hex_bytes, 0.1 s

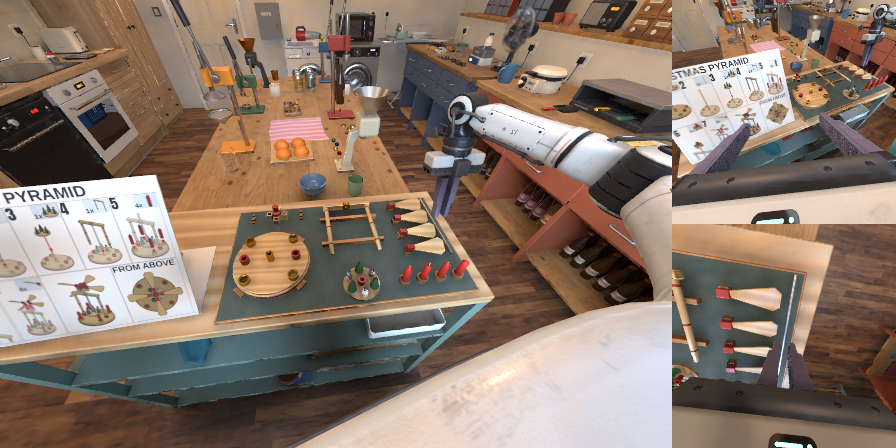R 291 433 457, 3 98 -21, 99 0 13, 14. L -406 236 19, 25 56 79, 97 -12 -22, 128. Base. Head -21 47. Camera 497, 0 73 69, 100 0 0

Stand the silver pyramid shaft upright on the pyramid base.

8057FD86A800800800E35800800800800800800000800800800800800
